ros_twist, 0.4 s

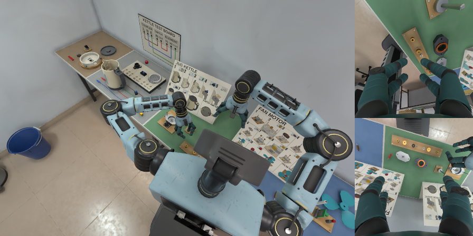R 412 9 372, 0 0 -100, 0 100 0, 112, tips 19 -66 131, 19 66 131, -19 66 131, -19 -66 131. L 345 188 182, -17 -32 -93, 75 -66 9, 24, tips 19 20 131, 19 -20 131, -19 -20 131, -19 20 131. Base. Camera -98 46 1020, 51 23 -83, 44 -90 2

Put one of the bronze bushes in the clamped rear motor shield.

right_twist: {linear: {x: 0.000, y: 0.000, z: 0.000}, angular: {x: 0.00, y: 0.00, z: 0.00}}
right_gripper: {position: 0.112}
right_thumb: {thumb_x: 0.000, thumb_y: 0.000, thumb_z: 0.000}
right_index: {index_x: 0.000, index_y: 0.000, index_z: 0.000}
right_middle: {middle_x: 0.000, middle_y: 0.000, middle_z: 0.000}
right_ring: {ring_x: 0.000, ring_y: 0.000, ring_z: 0.000}
left_twist: {linear: {x: -0.017, y: -0.039, z: -0.036}, angular: {x: 0.09, y: 0.12, z: 0.17}}
left_gripper: {position: 0.025}
left_thumb: {thumb_x: 0.000, thumb_y: 0.000, thumb_z: 0.000}
left_index: {index_x: 0.000, index_y: 0.000, index_z: 0.000}
left_middle: {middle_x: 0.000, middle_y: 0.000, middle_z: 0.000}
left_ring: {ring_x: 0.000, ring_y: 0.000, ring_z: 0.000}
cmd_vel: {linear: {x: 0.000, y: 0.000}, angular: {z: 0.000}}
